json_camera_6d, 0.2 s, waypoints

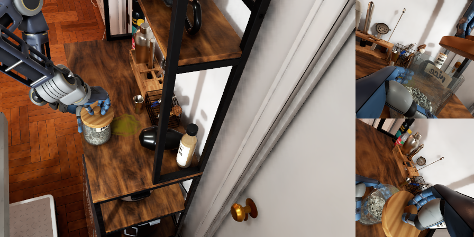R -251 -30 917, -12 62 78, 68 -51 52, 16, tips 14 24 104, 17 52 105, 2 52 106, -10 45 102. L -291 19 1043, 51 82 -24, -82 38 -44, 81, tips 12 14 102, 18 -93 101, 4 -92 105, -11 -91 102. Camera 916, 12 -62 -77
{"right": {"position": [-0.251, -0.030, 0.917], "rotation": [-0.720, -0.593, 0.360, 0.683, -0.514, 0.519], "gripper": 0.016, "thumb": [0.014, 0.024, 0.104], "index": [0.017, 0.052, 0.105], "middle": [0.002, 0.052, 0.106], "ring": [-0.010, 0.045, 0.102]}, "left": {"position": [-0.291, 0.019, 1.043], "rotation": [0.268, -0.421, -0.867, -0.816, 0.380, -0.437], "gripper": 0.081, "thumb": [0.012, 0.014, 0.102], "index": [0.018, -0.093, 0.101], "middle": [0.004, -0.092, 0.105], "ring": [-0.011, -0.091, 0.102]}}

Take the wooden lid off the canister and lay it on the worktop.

{"right": {"position": [-0.232, 0.001, 0.893], "rotation": [-0.720, -0.593, 0.360, 0.683, -0.514, 0.520], "gripper": 0.001, "thumb": [0.013, 0.038, 0.100], "index": [0.017, 0.043, 0.102], "middle": [0.004, 0.044, 0.102], "ring": [-0.010, 0.046, 0.102]}, "left": {"position": [-0.298, 0.001, 1.040], "rotation": [0.269, -0.421, -0.866, -0.816, 0.378, -0.438], "gripper": 0.080, "thumb": [0.013, 0.023, 0.097], "index": [0.018, -0.108, 0.090], "middle": [0.004, -0.105, 0.095], "ring": [-0.011, -0.103, 0.094]}}
